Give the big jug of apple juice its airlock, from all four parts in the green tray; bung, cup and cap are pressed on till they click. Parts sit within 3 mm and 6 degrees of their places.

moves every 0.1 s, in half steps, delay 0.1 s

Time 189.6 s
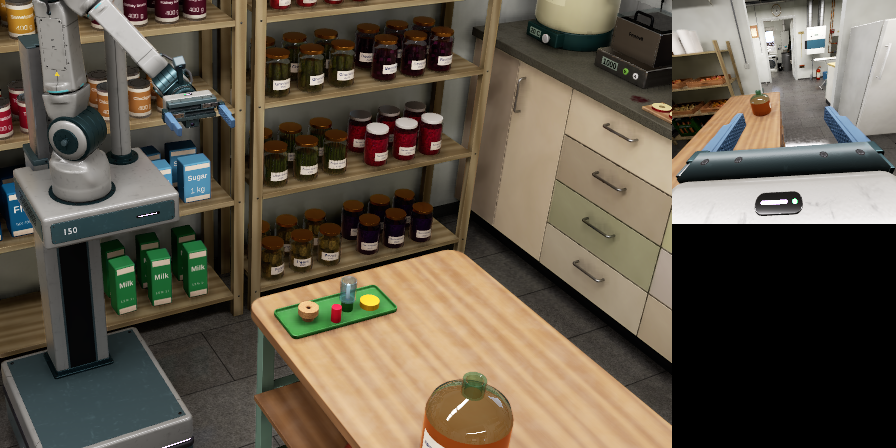C530 R443711718547506412412500453110e348654785

hold
B503500497
B511500489
B522500476
R502502494 B534499463
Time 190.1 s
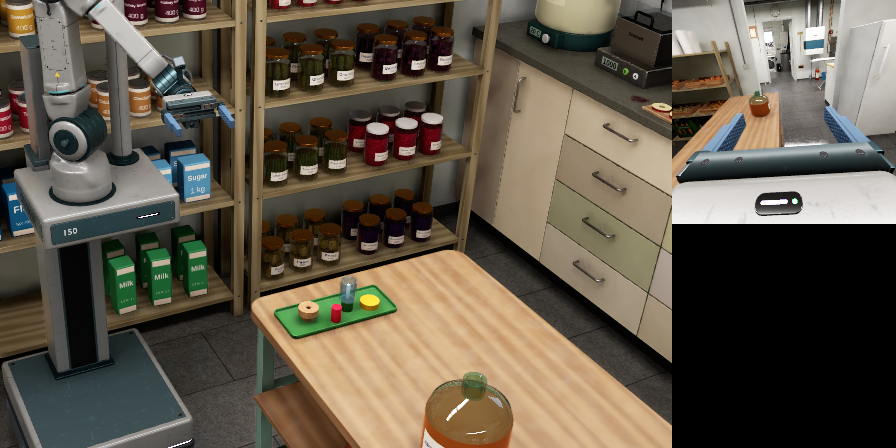C530 R443711715546506411411500454110e348654783

B545498451
B554497443
R498500496 B561496436
B566496431
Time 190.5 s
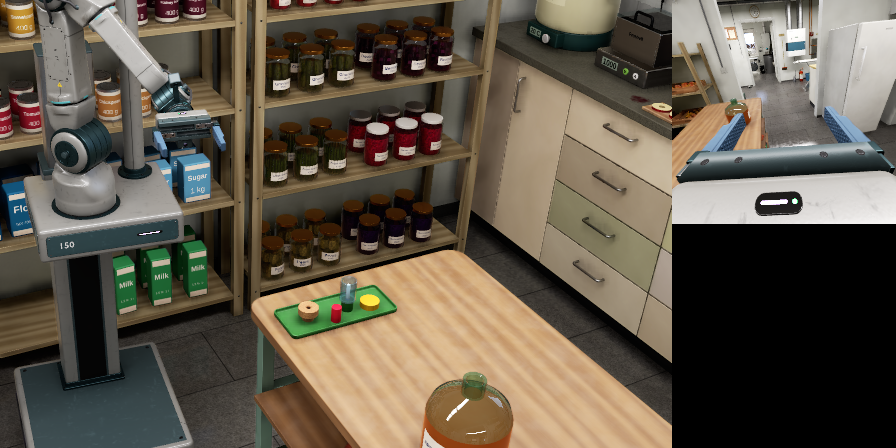C530 R440711685533506406406500467110e355654769

B570495428
B572495427
B571495426
R498500499 B568495430
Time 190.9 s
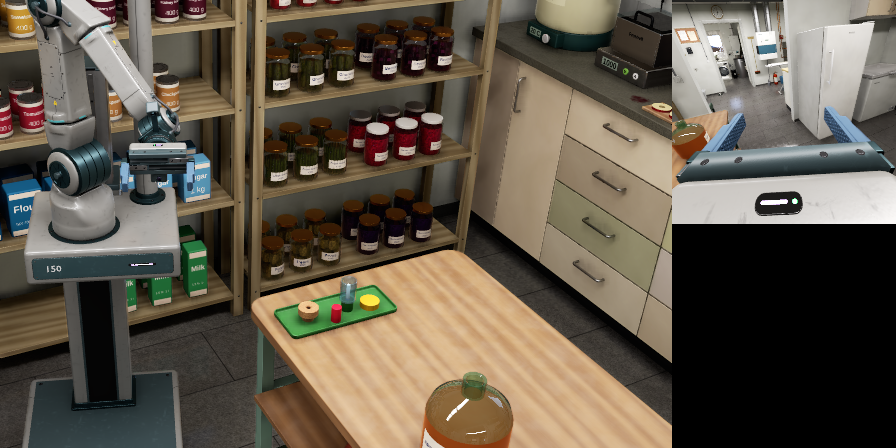C530 R424711637510506401400500490110e361654736

B564496434
B558496441
B550497449
B541498458
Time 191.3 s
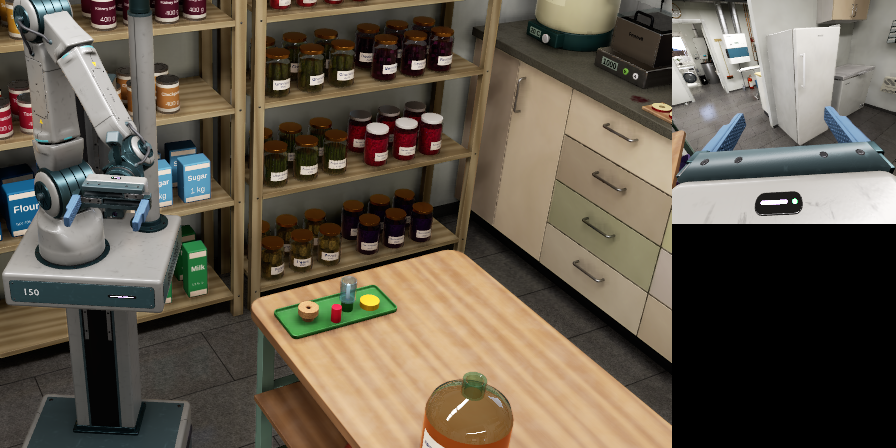C530 R408711607494506400400500506110e362654717

B530499471
R502500504 B519499482
B509499493
R504498505 B507499504
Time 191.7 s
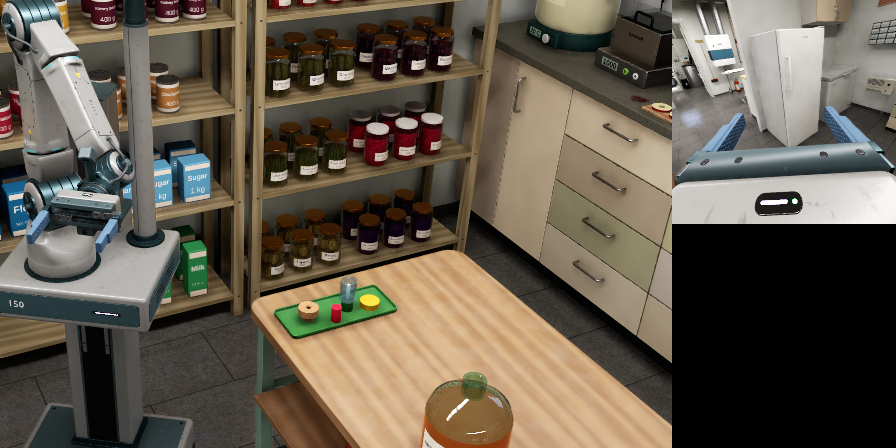C530 R398711593486506401401500514110e360654704

B513499514
B524500524
B535500536
B544501547
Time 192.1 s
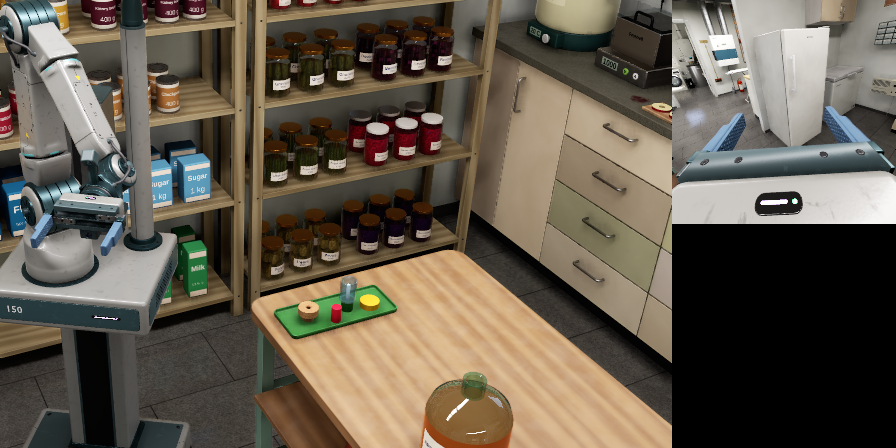C530 R402711589490506401400500510110e360654699

R501500498 B552502556
B558503564
R503502500 B564504569
B569505572
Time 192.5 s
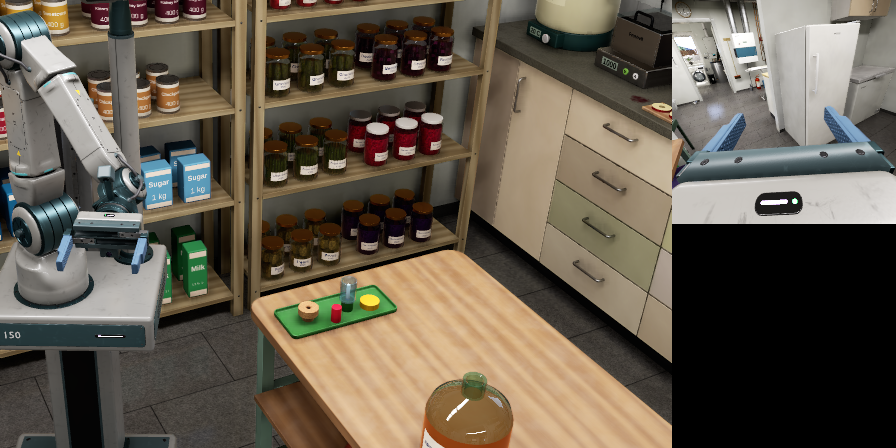C530 R419711574505506400400500495110e361654678

B573506575
R501500498 B574506576
B574506575
B573506573
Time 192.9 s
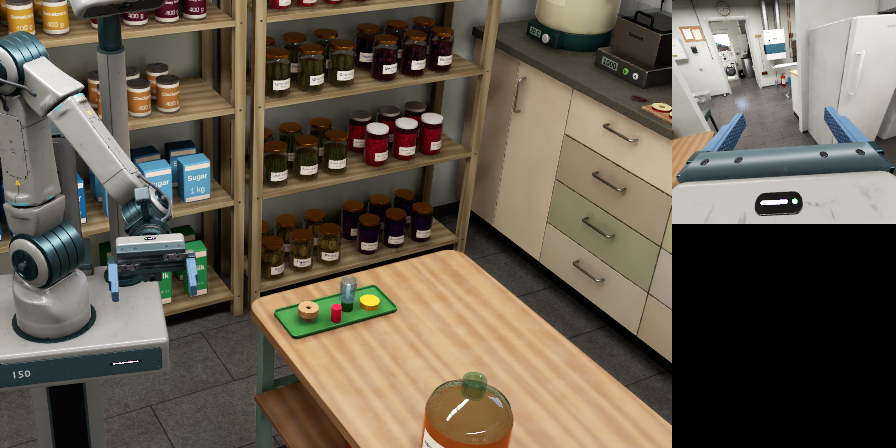C530 R446711558525506403403500475110e368654649

B571506570
B567506565
B561505558
B555504550
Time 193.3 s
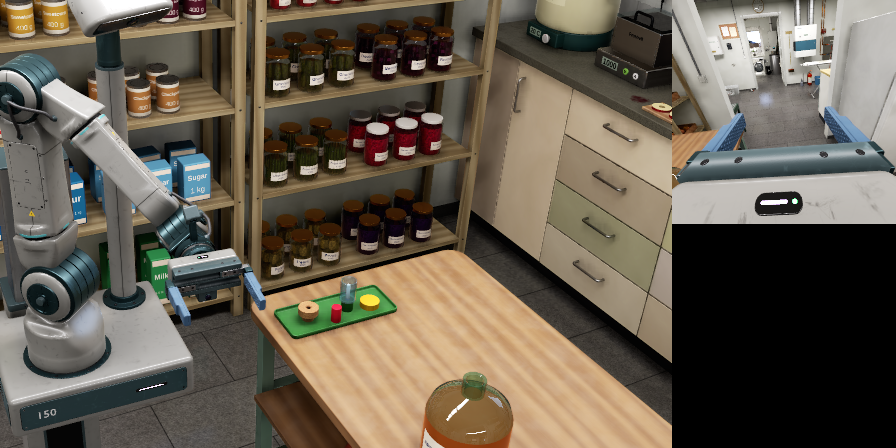C530 R475711549544506410410500456110e380654622

B547503542
R498500499 B539503534
B529502526
B519502516
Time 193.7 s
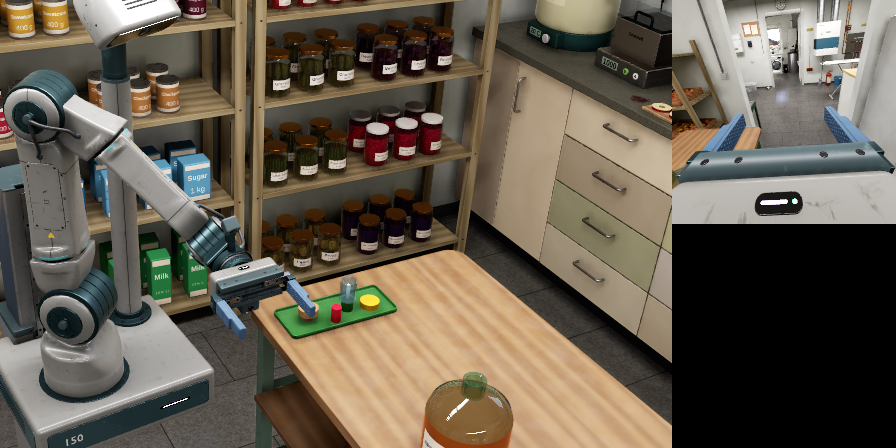C530 R494711545554506416416500446110e392654604

R497498500 B509502506
hold
hold
hold
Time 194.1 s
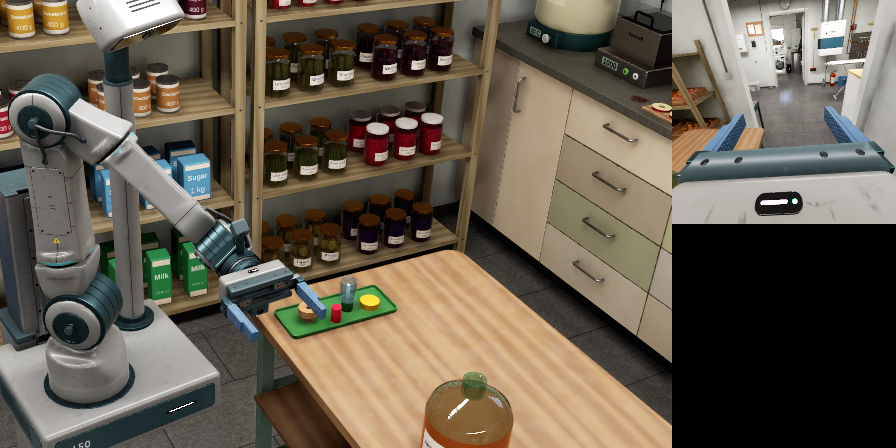C530 R497711543556506417417500444110e395654600

hold
R506508519500496503500 B500500500
R513516541503490507500
R524526570504484512500
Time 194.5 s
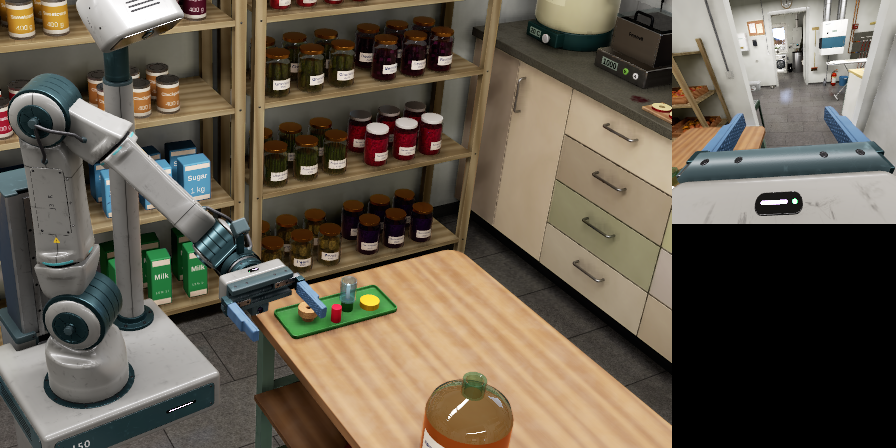C530 R498712546557507418418499443110e395654600

R530532589504480515500
R532540605505476518500
R531544609505474521460
R530546611507472522460
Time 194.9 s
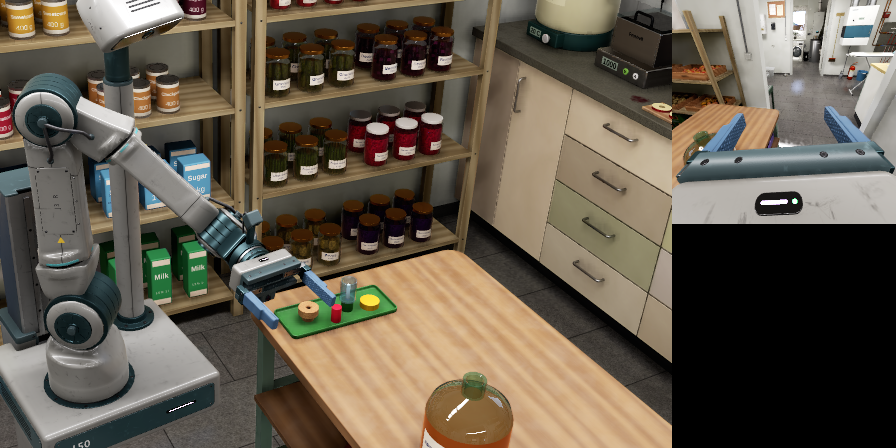C530 R503719564567516427427493432108e396654601

R530546611507472522466
R524546612507472522500
R522548613507472522500
R519548613507470522500
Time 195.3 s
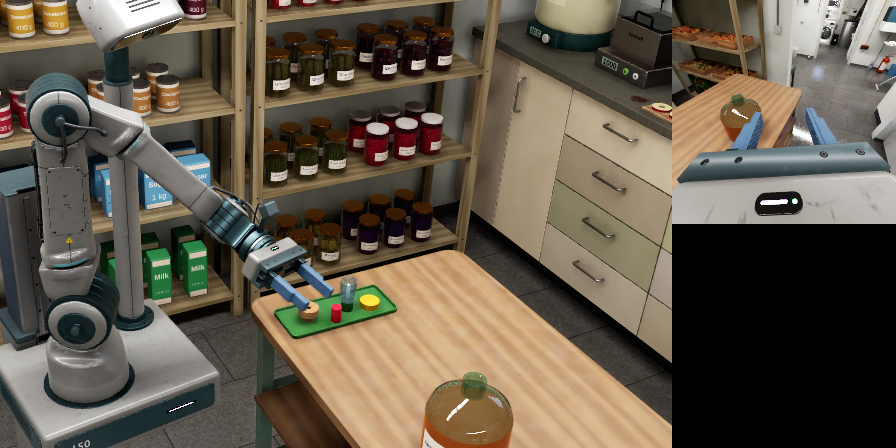C530 R508728587576530442444486419059e400654601

R517550612507470522500
R512552613507470522500
R509552613506470523500
R505552611506468523500
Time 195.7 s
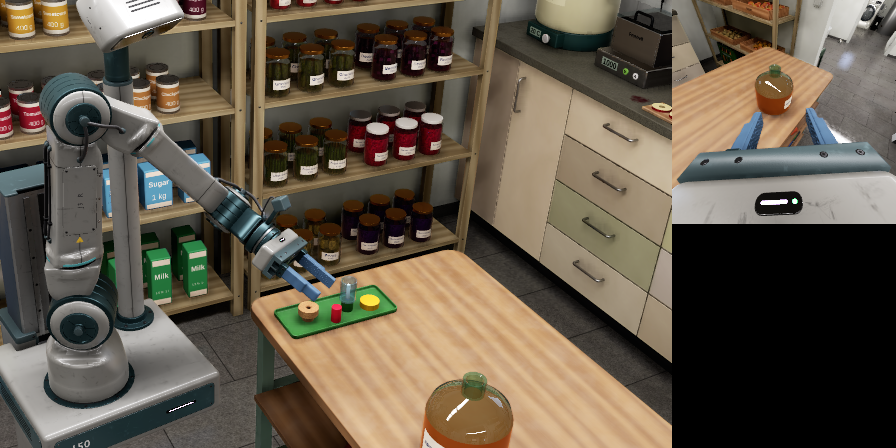C530 R511739610580544460464482408059e406654603

R501554610507468525500
R497554610508470523500
R495554609508470523500
R491554608508472520500
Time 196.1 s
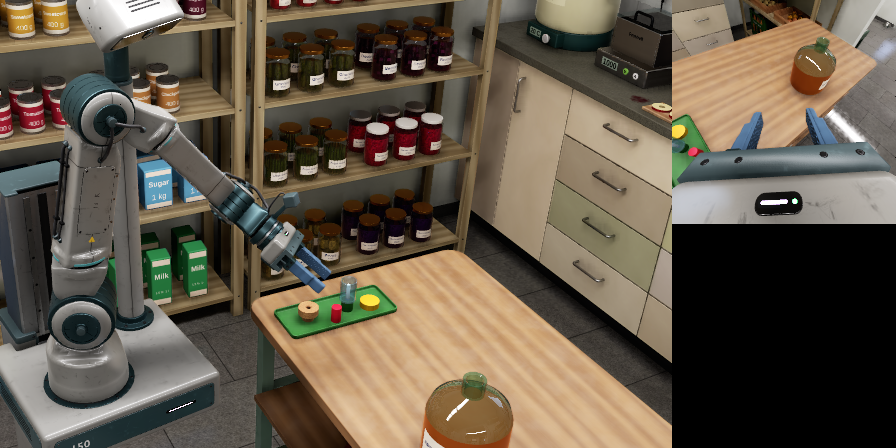C530 R511750633578558479487482403059e414654605

R489556607505476518500
R489558607505478518500
R489560607505476518500
R488562604506474519500e564524535
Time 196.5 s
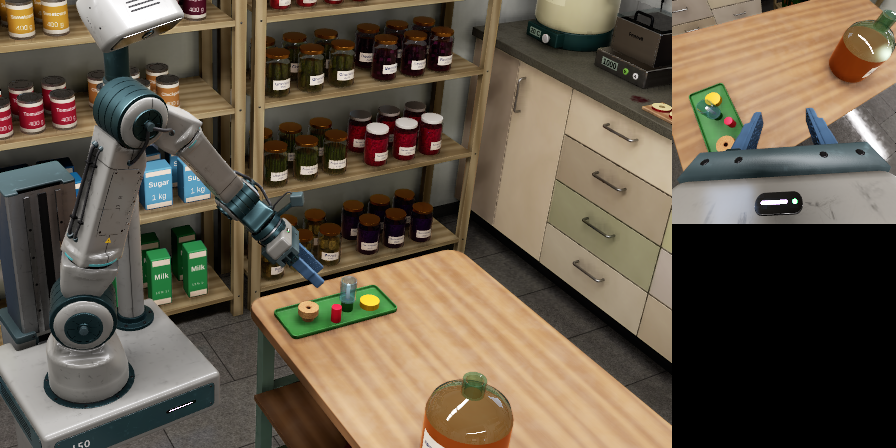C530 R509761655572569494506484401059e427657610

R486562605508474520500
R488566601507472522500
R488566594507470522500
R489564582507470522500
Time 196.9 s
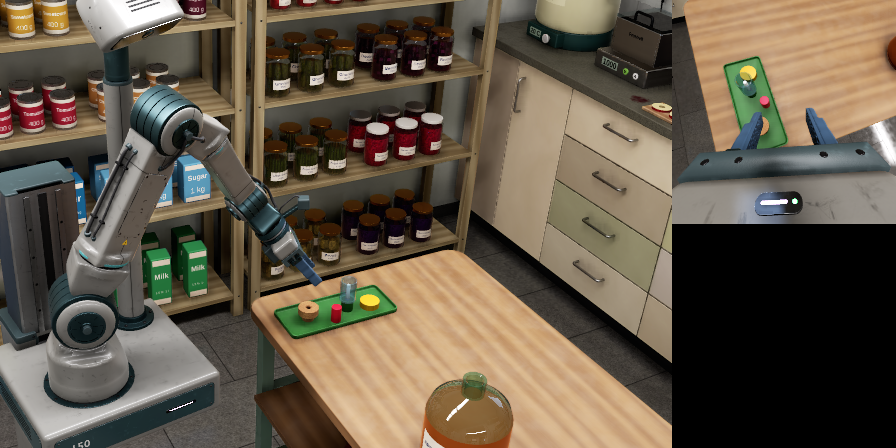C530 R506775675561578509527490404059e440663617

R488556570508472520500
R491542548506478516500
R494528530505484511500
hold
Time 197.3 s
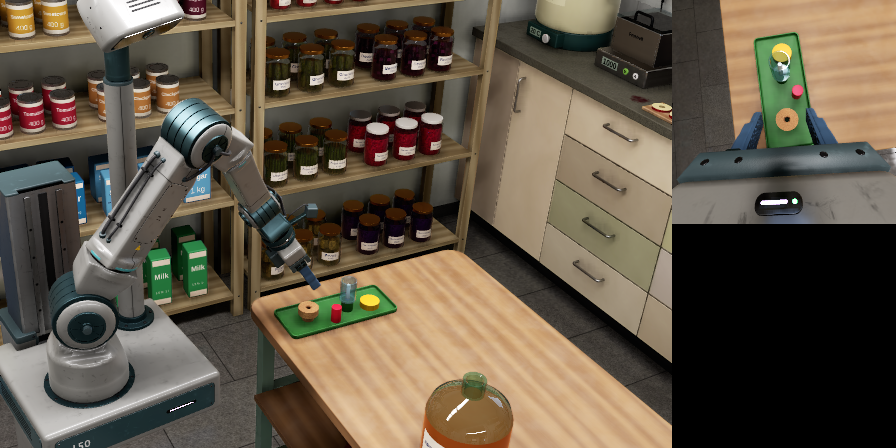C530 R504786689547585523545499411059e453671621

R498504503500498503500
hold
hold
hold
